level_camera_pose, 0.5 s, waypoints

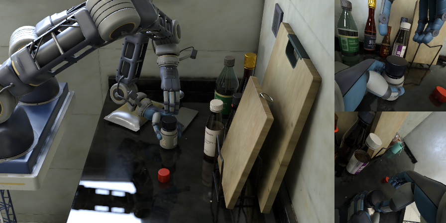R 24 652 1068, 0 100 0, 8 0 -100, 59, tips 12 4 104, 18 75 105, 4 75 105, -10 75 102. L 12 762 1065, 25 49 -84, -96 2 -27, 44, tips 15 -11 104, 17 -67 105, 3 -69 105, -10 -67 102. Camera 807, 0 54 84, 100 -1 0
R506663517500600500508500400059t500500500i500500500m500500500r500500500 L503691516525549416404502473044t500500500i500500500m500500500r500500500

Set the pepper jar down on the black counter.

R513657519500600501543501410059t499500501m500501500 L504689517526549416404502472029t500463489i501522495m500510498r501506499
